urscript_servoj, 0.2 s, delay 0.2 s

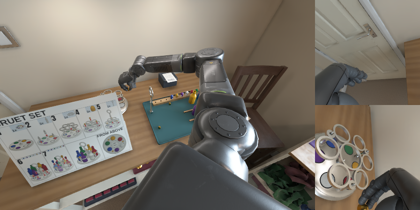R joints 87 72 -100 90 75 -38 -7, 538 -440 118, 14 -26 -96, 88 47 0, 6, tips 15 36 124, 24 56 125, 6 58 126, -10 42 56, -22 41 51. L joints 97 29 -46 78 56 -108 33, 567 210 458, 0 0 -100, -100 0 0, 96, tips 15 12 123, 21 -106 124, 4 -106 125, -13 -107 122, -28 -104 102. Torso joints 313. Base. Head -54 46. Camera 53 -67 604, 39 -56 -73, -81 -59 2
servoj([1.5253, 1.2496, -1.7376, 1.5790, 1.3152, -0.6562, -0.1267]) # right
rq_move(239) # right
set_thumb([0.015, 0.036, 0.124]) # right
set_index([0.024, 0.056, 0.125]) # right
set_middle([0.006, 0.058, 0.126]) # right
set_ring([-0.010, 0.042, 0.056]) # right
set_little([-0.022, 0.041, 0.051]) # right
servoj([1.6907, 0.5055, -0.7955, 1.3636, 0.9757, -1.8894, 0.5698]) # left
rq_move(0) # left
set_thumb([0.015, 0.012, 0.123]) # left
set_index([0.021, -0.106, 0.124]) # left
set_middle([0.004, -0.106, 0.125]) # left
set_ring([-0.013, -0.107, 0.122]) # left
set_little([-0.028, -0.104, 0.102]) # left
set_torso([0.313])
set_base([0.000, 0.000, 0.0000])
set_head([-0.9433, 0.8065])

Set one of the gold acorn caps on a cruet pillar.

servoj([1.5284, 0.9571, -1.7428, 1.3034, 1.4266, -0.6469, -0.2269]) # right
rq_move(255) # right
set_thumb([0.015, 0.048, 0.121]) # right
set_index([0.023, 0.051, 0.124]) # right
set_middle([0.006, 0.051, 0.123]) # right
set_ring([-0.010, 0.043, 0.056]) # right
set_little([-0.021, 0.042, 0.051]) # right
servoj([1.6936, 0.5051, -0.7947, 1.3644, 0.9768, -1.8921, 0.5706]) # left
set_base([0.000, 0.000, 0.0001])
